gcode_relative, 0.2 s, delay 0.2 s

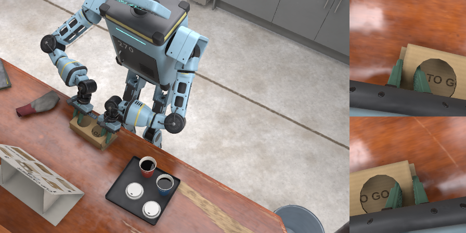R 425 -121 40, 44 -7 -89, -3 -100 6, 22. L 429 71 37, 45 5 -89, 0 -100 -6, 22. Base. Camera 1171 820 1676, -53 -27 -80, -56 83 9

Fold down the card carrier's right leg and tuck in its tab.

T1 G91 G1 X0.6 Y0.1 Z-2.0 A0.0 B-1.4 C0.0 S0.0
T2 G91 G1 X0.4 Y0.8 Z-1.7 A-0.2 B-1.1 C-0.3 S0.3
